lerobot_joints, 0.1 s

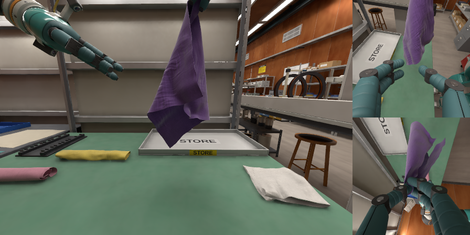R joints 101 54 -41 94 100 -89 -106, 484 -48 410, 31 51 -80, -95 18 -26, 0, tips 0 -5 146, 12 1 147, -12 3 148. L joints 70 72 -41 97 -49 66 -136, 483 140 281, 8 -83 -56, -99 -12 3, 27, tips 0 22 146, 12 -21 146, -12 -21 147. Torso joints 483. Base. Head 0 12. Camera 201 0 233, 98 0 -20, 0 -100 0
{"right_j1.pos": 100.6, "right_j2.pos": 53.6, "right_j3.pos": -40.8, "right_j4.pos": 93.7, "right_j5.pos": 99.7, "right_j6.pos": -88.9, "right_j7.pos": -105.7, "right_grip.pos": 0, "right_thumb_x.pos": 0.0, "right_thumb_y.pos": -5.2, "right_thumb_z.pos": 146.1, "right_index_x.pos": 11.5, "right_index_y.pos": 1.2, "right_index_z.pos": 146.7, "right_middle_x.pos": -11.5, "right_middle_y.pos": 3.4, "right_middle_z.pos": 148.0, "left_j1.pos": 70.2, "left_j2.pos": 71.8, "left_j3.pos": -41.4, "left_j4.pos": 96.6, "left_j5.pos": -49.3, "left_j6.pos": 65.7, "left_j7.pos": -135.9, "left_grip.pos": 21, "left_thumb_x.pos": 0.0, "left_thumb_y.pos": 22.5, "left_thumb_z.pos": 145.5, "left_index_x.pos": 11.5, "left_index_y.pos": -21.2, "left_index_z.pos": 146.4, "left_middle_x.pos": -11.5, "left_middle_y.pos": -21.2, "left_middle_z.pos": 146.6, "t1.pos": 483.0, "forward.pos": 0.0, "left.pos": 0.0, "turn_left.pos": 0.0, "pan.pos": -0.1, "tilt.pos": 11.6}

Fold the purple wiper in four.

{"right_j1.pos": 100.7, "right_j2.pos": 53.6, "right_j3.pos": -40.7, "right_j4.pos": 93.7, "right_j5.pos": 99.7, "right_j6.pos": -88.9, "right_j7.pos": -105.7, "right_grip.pos": 0, "right_thumb_x.pos": 0.0, "right_thumb_y.pos": 6.2, "right_thumb_z.pos": 140.9, "right_index_x.pos": 11.5, "right_index_y.pos": -7.1, "right_index_z.pos": 142.9, "right_middle_x.pos": -11.5, "right_middle_y.pos": -7.8, "right_middle_z.pos": 143.2, "left_j1.pos": 62.2, "left_j2.pos": 69.5, "left_j3.pos": -37.5, "left_j4.pos": 95.4, "left_j5.pos": -44.2, "left_j6.pos": 63.2, "left_j7.pos": -144.6, "left_grip.pos": 21, "left_thumb_x.pos": 0.0, "left_thumb_y.pos": 22.3, "left_thumb_z.pos": 145.4, "left_index_x.pos": 11.5, "left_index_y.pos": -22.4, "left_index_z.pos": 146.0, "left_middle_x.pos": -11.5, "left_middle_y.pos": -21.4, "left_middle_z.pos": 146.6, "t1.pos": 483.1, "forward.pos": 0.2, "left.pos": -0.1, "turn_left.pos": 0.0, "pan.pos": -0.1, "tilt.pos": 11.6}
